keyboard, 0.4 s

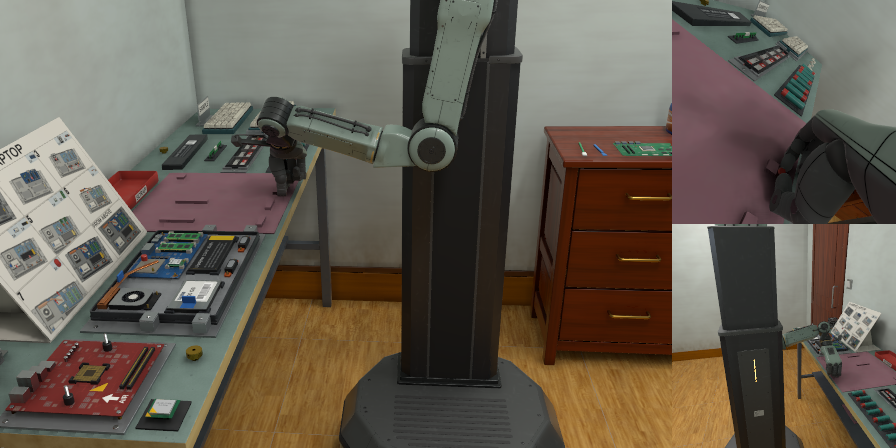R -147 618 1548, 0 100 1, 12 -1 99, 0, tips 22 41 128, 25 66 130, 8 52 86, -13 49 76. Base. Camera 618, -1 41 91, 100 4 0

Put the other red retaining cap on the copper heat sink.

> r17 thumb 0 3 0 index 0 -3 0 middle 0 1 -6 ring 0 1 -4
